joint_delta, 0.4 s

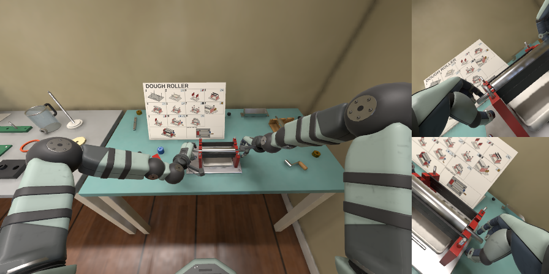R joints 131 12 5 104 -6 9 -4, 573 -175 933, 0 26 -97, 100 0 0, 21, tips 13 16 104, 12 63 105, 5 37 62, -8 34 55. L joints 100 27 49 111 1 60 -42, 575 40 933, 48 -28 -83, -86 0 -50, 20, tips 13 -17 104, 13 -62 105, 5 -37 62, -8 -34 55. Torso joints 745. Base. Camera 137 -2 1480, 70 -1 -72, -2 -100 0

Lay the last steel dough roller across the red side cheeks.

R562514478525509458505499t500500500i500499500m500500500r500500500 L550564512541548452495500t500500500i500500500m500500501r500500500 T501 B500500500
